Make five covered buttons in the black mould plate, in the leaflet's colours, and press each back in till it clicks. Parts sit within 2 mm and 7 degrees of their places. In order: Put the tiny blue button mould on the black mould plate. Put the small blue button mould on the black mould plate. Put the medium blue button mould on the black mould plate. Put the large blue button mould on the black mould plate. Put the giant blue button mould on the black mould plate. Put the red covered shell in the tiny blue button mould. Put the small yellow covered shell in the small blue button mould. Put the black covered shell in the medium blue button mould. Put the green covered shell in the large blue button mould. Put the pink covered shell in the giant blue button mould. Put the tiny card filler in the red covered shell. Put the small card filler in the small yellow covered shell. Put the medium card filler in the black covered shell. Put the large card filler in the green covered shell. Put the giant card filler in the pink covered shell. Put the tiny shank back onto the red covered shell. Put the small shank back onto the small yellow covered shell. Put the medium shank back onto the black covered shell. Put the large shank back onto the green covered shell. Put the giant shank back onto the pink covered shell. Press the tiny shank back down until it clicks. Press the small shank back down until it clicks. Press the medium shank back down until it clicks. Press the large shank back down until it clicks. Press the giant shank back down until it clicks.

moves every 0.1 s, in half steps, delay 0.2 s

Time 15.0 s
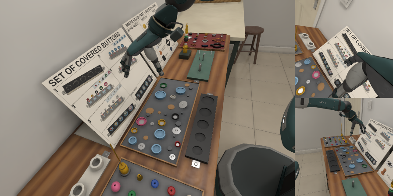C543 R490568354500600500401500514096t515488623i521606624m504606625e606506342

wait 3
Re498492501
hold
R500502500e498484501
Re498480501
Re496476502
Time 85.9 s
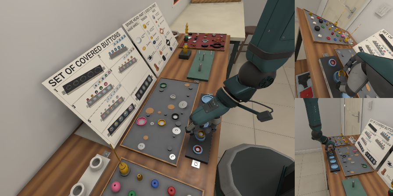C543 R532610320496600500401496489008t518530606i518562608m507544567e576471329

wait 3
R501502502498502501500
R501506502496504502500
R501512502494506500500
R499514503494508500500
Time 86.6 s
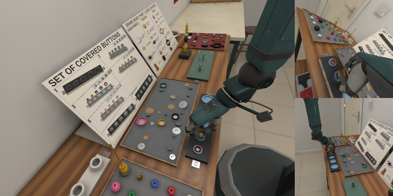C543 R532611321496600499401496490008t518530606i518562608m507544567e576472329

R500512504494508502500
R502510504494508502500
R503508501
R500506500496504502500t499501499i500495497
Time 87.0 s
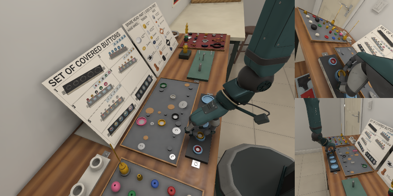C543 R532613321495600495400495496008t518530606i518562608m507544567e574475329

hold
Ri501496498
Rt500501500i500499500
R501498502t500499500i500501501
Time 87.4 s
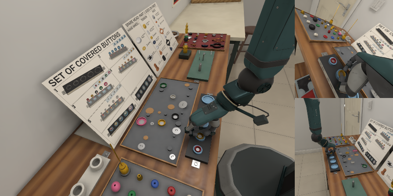C543 R532614321494600493400494499009t518529607i518562608m507544567e573476329

Rt500497500i500504500
Rt500495501i500505500
Rt500497500i500505500m500500503
Ri499503500m500500505
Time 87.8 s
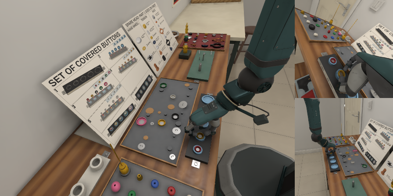C543 R532614321494600493400494499012t518528607i518565608m507544567e573476330

Rm500500506
hold
hold
R500494500t499500500m500500501
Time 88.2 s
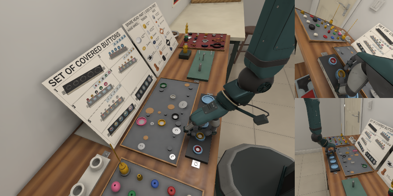C543 R532614321494600493400494499016t518525607i517568608m507543572e573476330

R500486500
R496476506
R489470515502502499500t500496500i500504499
R478476531502504499500t500496500
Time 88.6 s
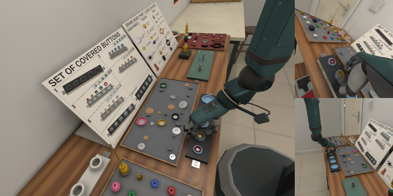C543 R532612321494600493400494499016t517525607i517569608m507543574e574475330

R467484546504508498500
R457492559506508498500
R453496565506508498500
R456500562506508498500
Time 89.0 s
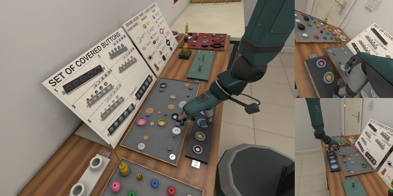C543 R527608328495600496400495503022t517522607i517572607m507543574e576471333

R464502554504508498500
R471506545504506498500
R476508536
R484510524502502499500
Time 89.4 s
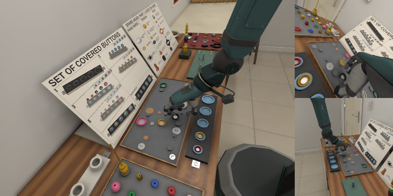C543 R518608340496600499400497508022t517521607i517572607m507543574e575472340

R491510515
R497508508
R499506503
R500502500500500500500
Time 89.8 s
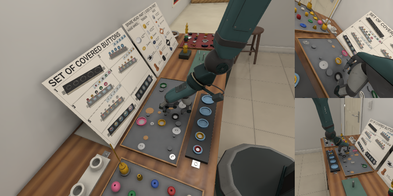C543 R515610344497600500400497509022t517521607i517572607m507543574e574475343

hold
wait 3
R501506502
R501514502
R501522502
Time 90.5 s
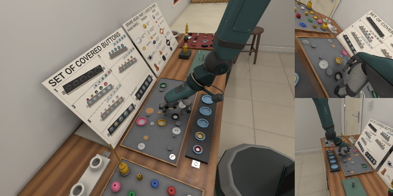C543 R515611344497600500400497509022t517521607i517572607m507543574e573475343

R499524503
R499520503
R501516502
R500508500
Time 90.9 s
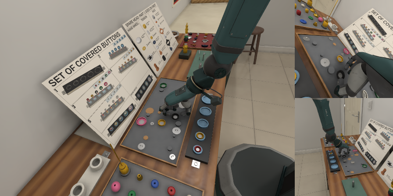C543 R515614345497600500400497509022t517521607i517572607m507543574e571479343

hold
hold
Rt500505500i500495500
hold
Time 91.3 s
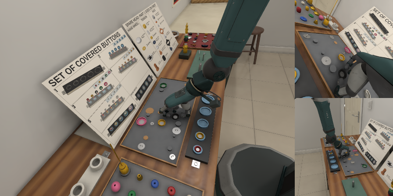C543 R515617345497600500400497509022t517521607i517572607m507543574e570480343

Ri500495500
Rt500502500i500495501
hold
Rt500498499i500500499
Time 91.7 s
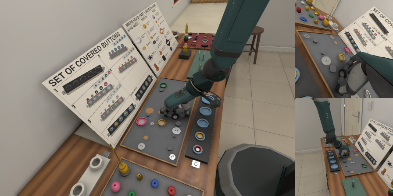C543 R515617345497600500400497509015t517526607i517567608m507543574e570480343

R502502499t500500499i500498498m500500498
Rm500500497
Rt500503499m500500497
Ri500498500m500500497
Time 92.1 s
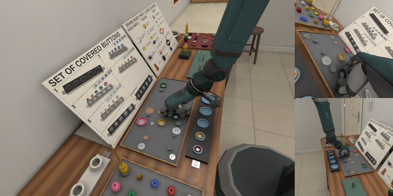C543 R515617345497600500400497509015t517525606i517566607m507544573e570480343

Ri500497500m500500497
Rm500500497
Rm500500497
hold
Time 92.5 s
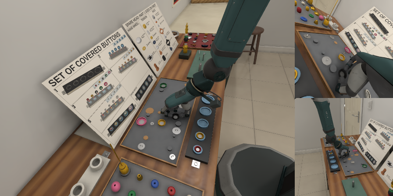C543 R515617345497600500400497509013t517527606i517566608m507544569e570480343

R501496502
R501488502
R500478500
R504470498
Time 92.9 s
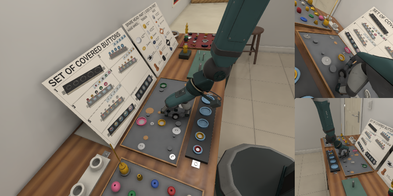C543 R515616345497600500400497509013t517527606i517566608m507544566e570480343

R518466492500498500500
R534468484
R552478474500496500500
R562488467500494500500
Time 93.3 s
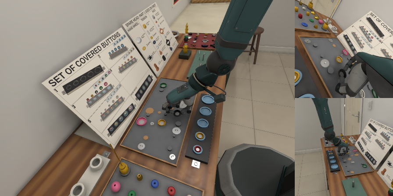C543 R517610344497600500400497509013t517527606i517566608m507544566e574475343

R564496467499492498500
R559502469499494498500
R550504475500494500500
R539506479500496500500
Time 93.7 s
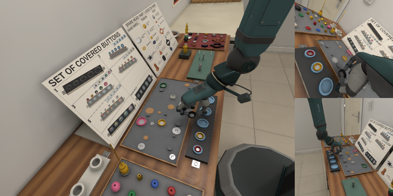C543 R530607337497600500400497504013t517527606i517566608m507544566e577470340

R526510485499496498500
R516514491
R509510496
R504506498
